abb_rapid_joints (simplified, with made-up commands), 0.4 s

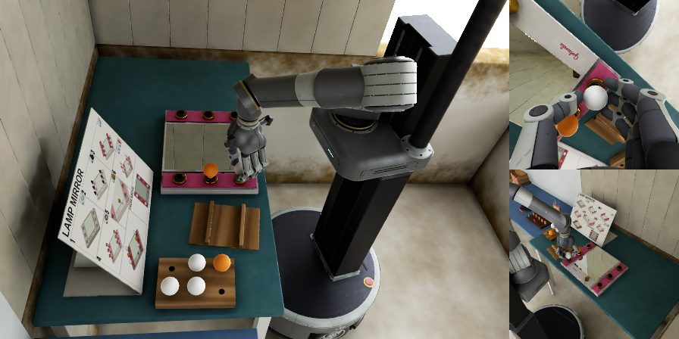R joints -66 52 -78 142 55 63 163, 388 -19 934, 0 0 -100, -39 92 0, 40, tips 0 -31 176, 30 25 177, 0 33 179, -30 25 177. Torso joints 812. Base. Camera 745 837 1923, -29 -62 -73, -94 31 11
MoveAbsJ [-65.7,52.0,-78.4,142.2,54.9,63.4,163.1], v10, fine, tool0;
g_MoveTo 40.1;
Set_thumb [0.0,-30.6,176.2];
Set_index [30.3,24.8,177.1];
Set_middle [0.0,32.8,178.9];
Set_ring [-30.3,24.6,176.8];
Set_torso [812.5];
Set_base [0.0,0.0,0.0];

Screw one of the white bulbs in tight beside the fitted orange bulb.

MoveAbsJ [-62.8,42.6,-73.5,141.7,50.3,53.5,133.9], v100, fine, tool0;
g_MoveTo 49.4;
Set_thumb [0.0,-35.8,176.3];
Set_index [30.3,30.6,177.1];
Set_middle [0.0,38.4,179.1];
Set_ring [-30.3,30.3,176.9];
